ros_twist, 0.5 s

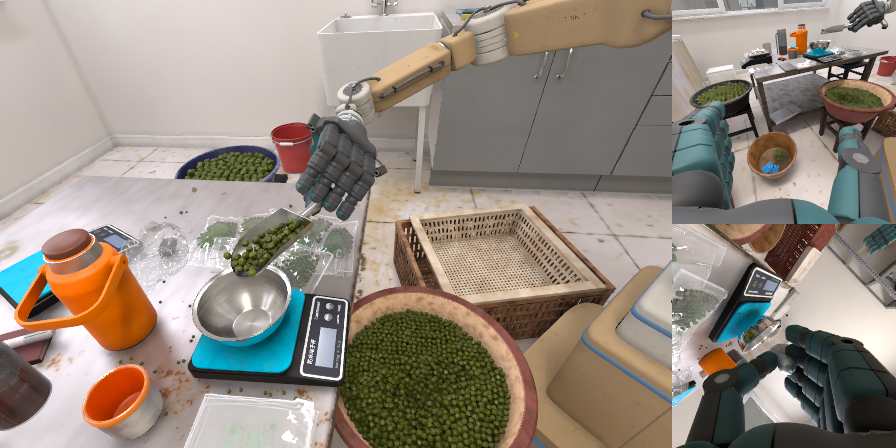R 547 -529 782, 76 58 -29, -26 68 68, 8, tips 0 -22 179, 43 12 183, 14 12 183, -14 12 183, -43 12 182. L 625 354 680, 42 -86 -28, -91 -42 -8, 156, tips 0 97 180, 43 -93 183, 14 -93 183, -14 -93 183, -43 -93 183. Camera 788 -114 1096, -43 -66 -61, -81 58 -6

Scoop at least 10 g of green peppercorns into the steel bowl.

right_twist: {linear: {x: 0.029, y: -0.006, z: 0.036}, angular: {x: -0.02, y: 0.38, z: 0.02}}
right_gripper: {position: 0.000}
right_thumb: {thumb_x: 0.000, thumb_y: 0.000, thumb_z: 0.000}
right_index: {index_x: 0.000, index_y: 0.000, index_z: 0.000}
right_middle: {middle_x: 0.000, middle_y: 0.000, middle_z: 0.000}
right_ring: {ring_x: 0.000, ring_y: 0.000, ring_z: 0.000}
right_little: {little_x: 0.000, little_y: 0.000, little_z: 0.000}
left_twist: {linear: {x: 0.000, y: 0.000, z: 0.000}, angular: {x: 0.00, y: 0.00, z: 0.00}}
left_gripper: {position: 0.156}
left_thumb: {thumb_x: 0.000, thumb_y: 0.000, thumb_z: 0.000}
left_index: {index_x: 0.000, index_y: 0.000, index_z: 0.000}
left_middle: {middle_x: 0.000, middle_y: 0.000, middle_z: 0.000}
left_ring: {ring_x: 0.000, ring_y: 0.000, ring_z: 0.000}
left_little: {little_x: 0.000, little_y: 0.000, little_z: 0.000}
